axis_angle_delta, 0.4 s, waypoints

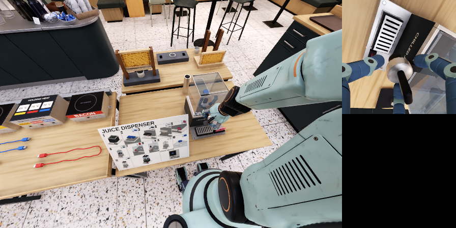R 290 -75 189, 24 0 -97, 97 -10 24, 49, tips 0 -32 146, 28 17 147, -28 16 146. Base. Camera 40 197 739, 50 -10 -86, -19 -98 0

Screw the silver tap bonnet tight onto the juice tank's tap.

position: 0.0 0.0 0.0; rotation: -0.21 0.08 0.97 13.0; gripper: 4.4; thumb: 0.0 0.4 0.0; index: -0.4 -0.2 0.0; middle: 0.3 -0.2 0.0
base: 0.0 0.0 0.0
